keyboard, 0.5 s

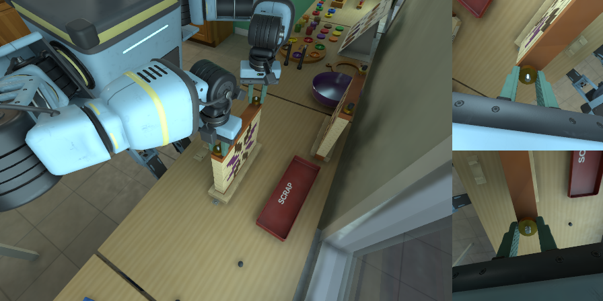R -30 448 330, 1 100 1, 88 0 -48, 29. L 89 448 529, 0 100 0, -100 0 6, 27. Base. Camera 733, -2 81 58, 100 2 0

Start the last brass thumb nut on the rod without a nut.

R> z15 L> z12
